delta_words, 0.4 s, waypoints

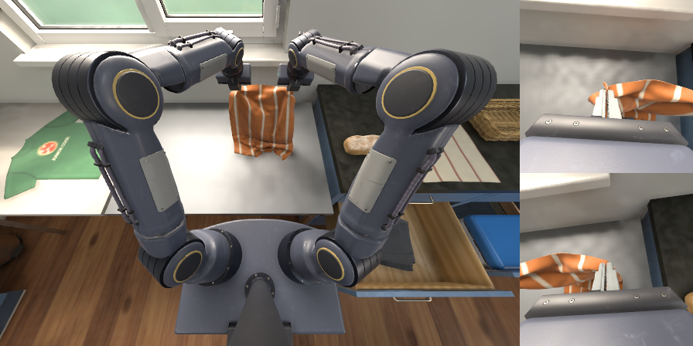R 115 432 597, 0 85 53, 100 2 -2, 2. L -85 433 602, 0 85 52, 100 2 -2, 3. Base. Head 0 62. Camera 1101, 0 88 47, 100 0 0

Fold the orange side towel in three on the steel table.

R left 3 up 62 near 1 tipaway 4 ccw 1 close 1 L left 4 up 62 near 3 tipaway 0 close 2 B500500500 E500500
